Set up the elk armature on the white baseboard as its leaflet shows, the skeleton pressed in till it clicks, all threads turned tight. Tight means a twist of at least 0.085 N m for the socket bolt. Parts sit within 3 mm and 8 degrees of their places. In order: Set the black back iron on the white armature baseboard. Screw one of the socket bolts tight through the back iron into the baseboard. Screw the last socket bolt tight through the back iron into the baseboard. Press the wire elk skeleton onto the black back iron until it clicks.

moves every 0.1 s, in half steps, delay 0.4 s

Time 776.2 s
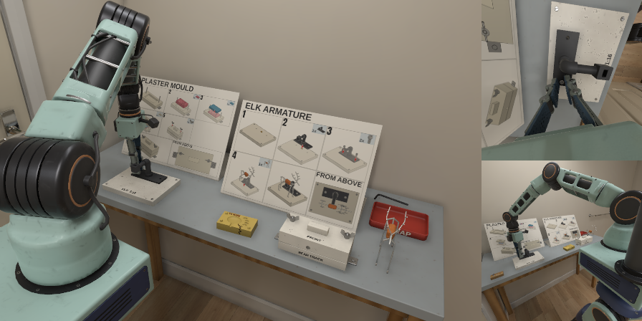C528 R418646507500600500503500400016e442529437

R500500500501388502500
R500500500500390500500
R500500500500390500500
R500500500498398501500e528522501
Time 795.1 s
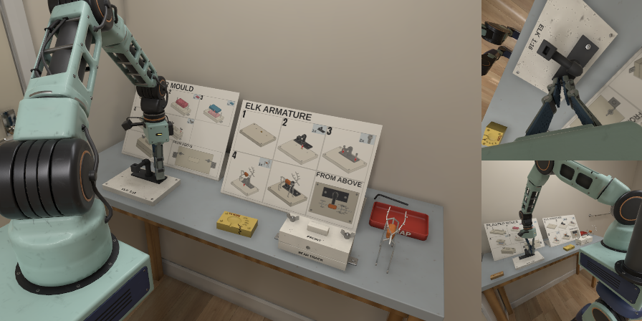C528 R439646497499600499470501595008e426519432

R502498503500612497500
R502498503500604497500
R502496503500590497500
R502496503502556499500
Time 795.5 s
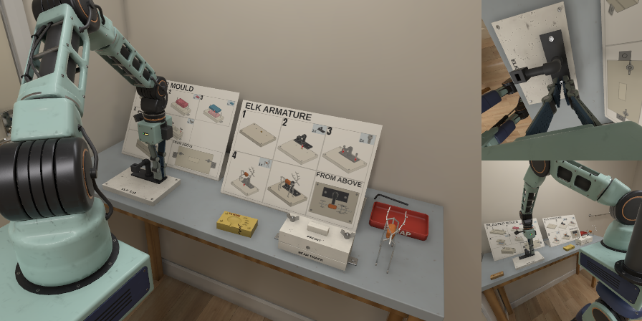C528 R439646497499600499550501587008e418521432

R502496503502518499500
hold
hold
R500500500500500500500
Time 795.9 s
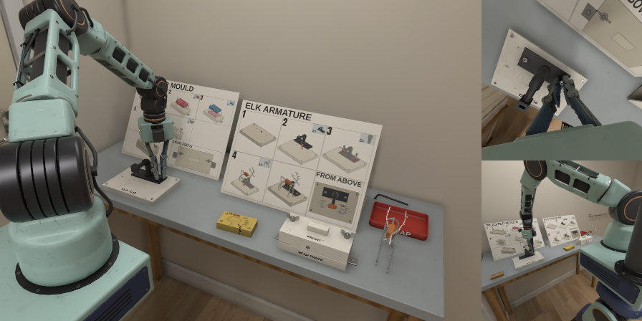C528 R439646497499600499595501532008e412524432

hold
hold
hold
R501498502500482500510
R502498503500464500508
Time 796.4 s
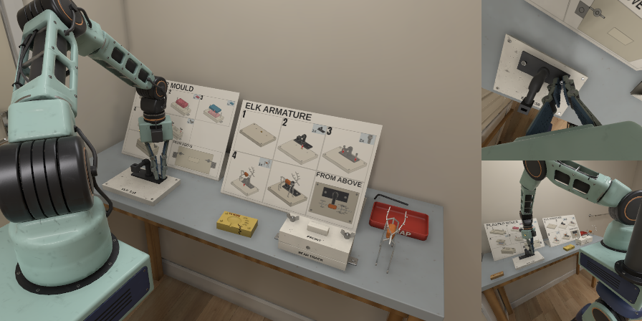C528 R439646497500600500596501529007e411525432

R502498503500440500500
R500500500500418500500
R500500500500402500500
R500500500500392500500
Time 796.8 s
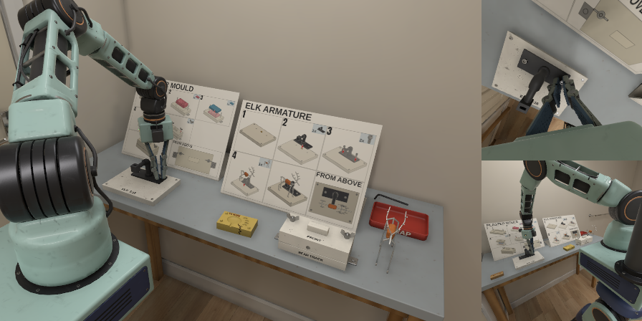C528 R439646497500600500593500537009e411524432

R500500500500388500500
R500500500500390500500
R500498500500388503500
R499500498500388503500
